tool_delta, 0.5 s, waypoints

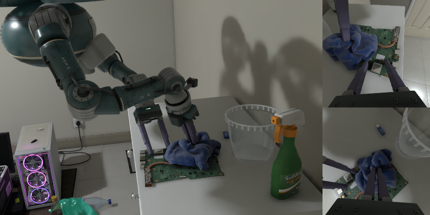R 64 496 988, 24 90 35, 77 4 -64, 6. L -36 544 1027, 27 76 -59, -91 0 -42, 50. Camera 1512, -2 37 93, 100 6 0

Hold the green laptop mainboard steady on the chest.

R483499533500499500499 L481503508500495500500
